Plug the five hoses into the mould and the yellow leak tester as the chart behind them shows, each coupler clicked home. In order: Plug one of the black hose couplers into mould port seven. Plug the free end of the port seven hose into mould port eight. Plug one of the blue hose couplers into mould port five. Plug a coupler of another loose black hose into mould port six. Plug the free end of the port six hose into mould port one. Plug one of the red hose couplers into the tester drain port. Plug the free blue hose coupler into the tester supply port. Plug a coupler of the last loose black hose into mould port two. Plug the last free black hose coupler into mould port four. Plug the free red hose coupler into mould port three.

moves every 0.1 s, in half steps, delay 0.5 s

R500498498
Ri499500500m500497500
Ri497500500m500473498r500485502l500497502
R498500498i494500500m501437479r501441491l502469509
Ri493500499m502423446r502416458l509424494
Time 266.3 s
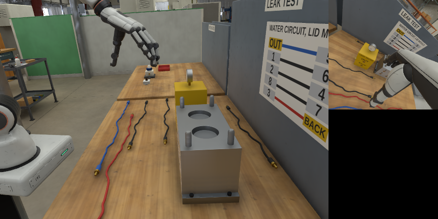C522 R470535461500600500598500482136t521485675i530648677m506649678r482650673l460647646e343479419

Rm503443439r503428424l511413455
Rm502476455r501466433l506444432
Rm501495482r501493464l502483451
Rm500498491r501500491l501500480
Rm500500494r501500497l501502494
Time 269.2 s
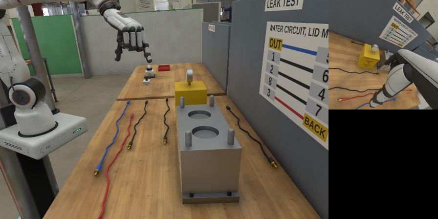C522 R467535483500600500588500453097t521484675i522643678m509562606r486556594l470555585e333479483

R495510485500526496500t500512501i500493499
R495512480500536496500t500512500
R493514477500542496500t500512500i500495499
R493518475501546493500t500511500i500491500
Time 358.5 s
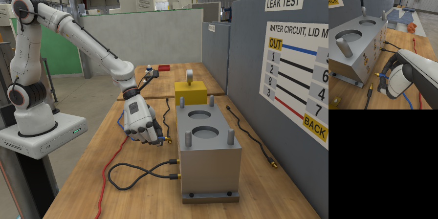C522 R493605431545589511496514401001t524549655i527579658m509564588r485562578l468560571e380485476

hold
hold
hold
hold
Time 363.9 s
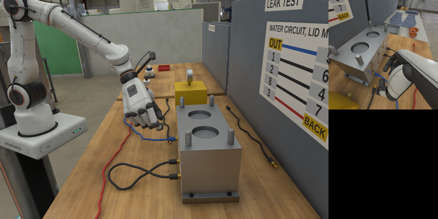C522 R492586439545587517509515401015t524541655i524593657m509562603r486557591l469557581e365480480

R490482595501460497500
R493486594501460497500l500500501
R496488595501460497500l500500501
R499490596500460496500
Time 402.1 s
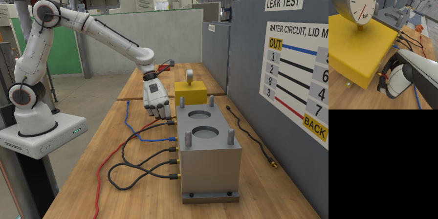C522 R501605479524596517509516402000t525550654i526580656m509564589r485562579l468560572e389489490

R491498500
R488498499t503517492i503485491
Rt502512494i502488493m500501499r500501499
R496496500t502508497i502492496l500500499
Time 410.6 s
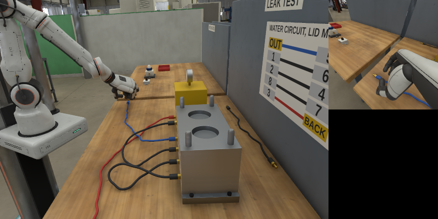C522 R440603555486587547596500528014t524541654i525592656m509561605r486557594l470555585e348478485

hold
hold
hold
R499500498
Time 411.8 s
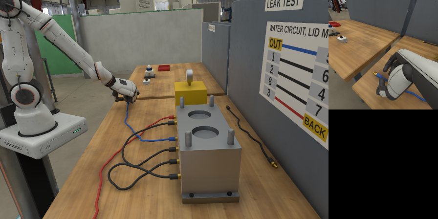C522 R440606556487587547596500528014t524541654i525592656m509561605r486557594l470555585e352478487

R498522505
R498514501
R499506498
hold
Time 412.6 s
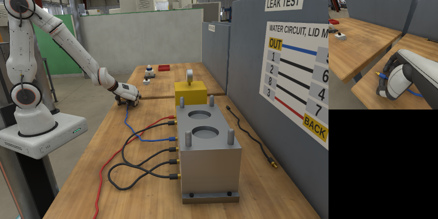C522 R442614561487587547596500527014t525541654i525591656m509561605r486557594l470555585e362479491

Ri500495500
Rt499502500i500496500
Rt499502500i500496500
R497500499t499502500i500496500
Rt499503500i500496500
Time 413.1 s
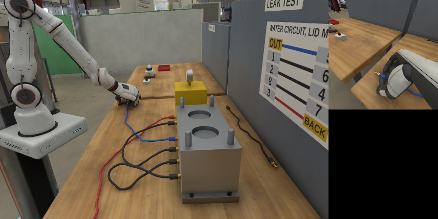C522 R442614560487587547596500527009t525545654i525589656m509561605r486557594l470555585e362479491

Rt500503500i501496500
Rt500499500i500500501
Rt500505498i501494497m500500498r500500498l500500498
Rt501512494i502488493m500500495r500500496l500500496
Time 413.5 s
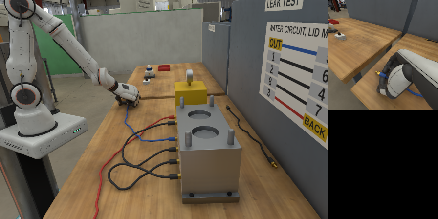C522 R442614561487587547596500527004t525547654i525584656m509561605r486557594l470555585e362479491

R500496500t502518491i503483490r500500496l501500496
R502482499t502517492m500500495r500500496l501501496
R503464501502500499500t502514495i502487494m500500495r500500496l501501496
R502448499t502509498i502492497r500500496
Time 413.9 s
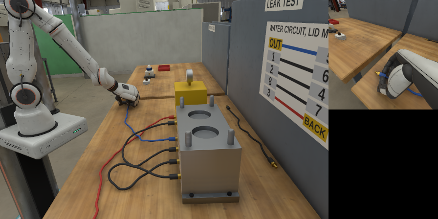C522 R442614561487587547596500527003t525548654i526582657m509561605r486557594l470555585e362479491

R502438495503500501500t502507498i501493497m500500496r500501496l500501497
R505436482504504505500t502508497i502491496m500500496r500501496l500501497
R510440469507510510500t502511496i502489494m500500496r499501496l500501497
R514448458506516513500t502513495i502487493m500500496r499501496l500501497
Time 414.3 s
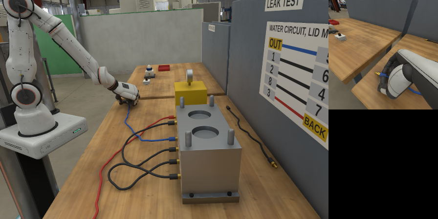C522 R442611561487587547596500527000t524550653i526580655m509562598r486557588l470556579e359479490

R515456451502522514500t503514494i503485492m500501497
R515462447501526515500t503516493i503484491m500501497r500502498l500501498
R517468441500530513500t503517492i503483490m500502498l500501499
R518474439500534513500t503518492i503482490r500502499
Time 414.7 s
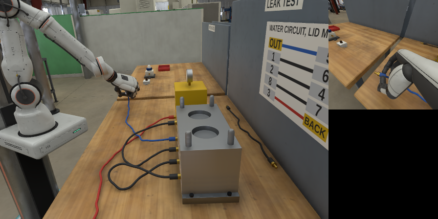C522 R443597558486585551597502523000t524550654i526581656m509562593r486558583l470557575e348478485

R517476437499536512500r499502499
R518478434497536512500
R518480434497536512500
R519482432496540511500
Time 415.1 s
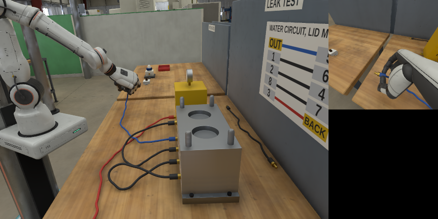C522 R447589546487583555599512504000t524551654i526580656m509563589r486559580l469559573e339478482

R517484432495542509500
R519484432495542509500
R520484429495544509500
R521484426494548507500
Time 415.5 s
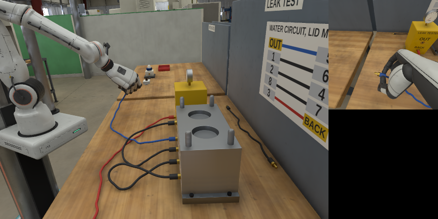C522 R450585534494582557596521480000t524551654i526580656m509564589r485561580l469559572e333479482

R521486426492550506500
R524488425492554506500
R530488422489558505500
R534492418487564501500
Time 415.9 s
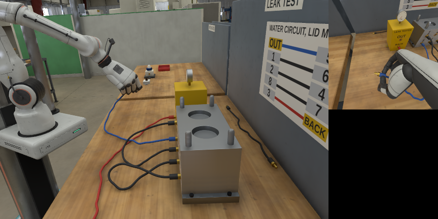C522 R456581517508583555580527447000t524551654i526580656m509564589r485561580l469559572e327480481

R545498417485568501500
R563512422484568499500
R580528436485562496500
R587544459488540497500
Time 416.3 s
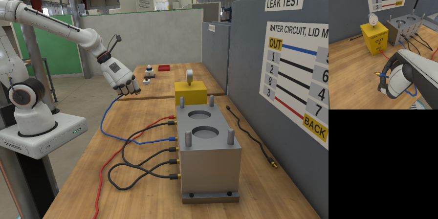C522 R462578500525586544552527419000t524551654i526580656m509564589r485561580l469559572e329479482

R586552481493520499500
R567540493
R547522498
R522508499
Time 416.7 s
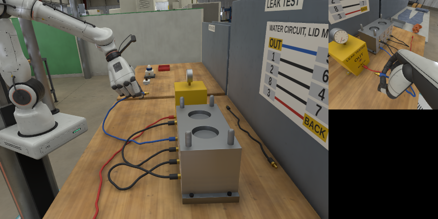C522 R476579482542589519507518402000t524551654i526580656m509564589r485561580l469559572e349478485

R504504500
Rt504516493i503484491
Rt504512495i502488493m500501499r500501498l500501499
Rt503508498i501492496
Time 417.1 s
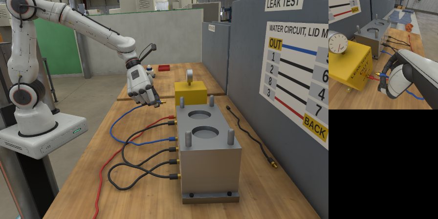C522 R491587479544589512499515401000t524551654i526580656m509564589r485561580l469559572e367480488

Rr500501499
hold
R496498500t502509496l501499501
hold
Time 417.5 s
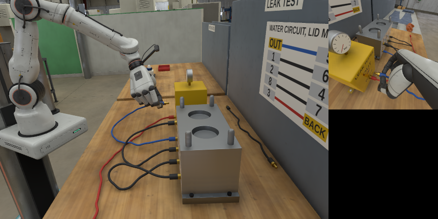C522 R493588479544589512499514401000t524551654i526580656m509564589r485561579l469560572e370481489

hold
hold
R504500498500498496500
R511500499499496494500
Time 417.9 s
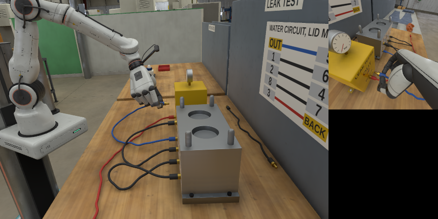C522 R493588479544589512499514401002t525550655i526581657m509565588r486562579l468560571e370481489

R511500499499494494500
R513500500501494493500
R515500499t502510496i502490495m500499501
R517498499t502509497i502491496
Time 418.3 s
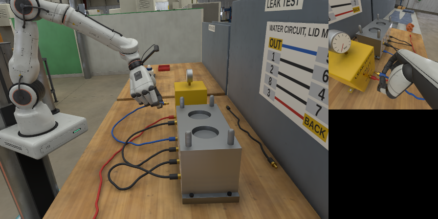C522 R494588480545588513500514401002t525550655i526581657m509565588r486562579l468559572e370481489

R515498499
R510498498
R505498497
R504498498
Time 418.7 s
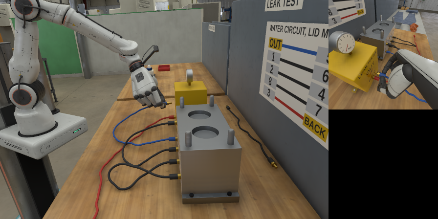C522 R497588480548587514504514401001t525550655i526581657m509565588r486562579l468559572e371481489

hold
hold
R502496499t503512494i502488493r500499501
R504498500500502500500t503519490i503481488m500500501l501500501
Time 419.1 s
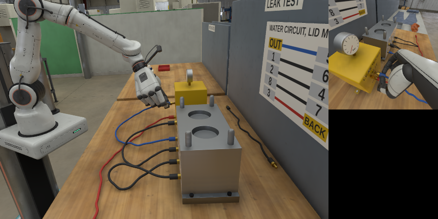C522 R500589480548587514504514401001t525550655i526581657m509564589r486562579l468559572e374482489

R507498501500504500500t505525486i505476484
R514496502500506500500t504527485i504473482
R520494506500504500500t505529484i503470479
R520498504498504501500i506471480m500500499
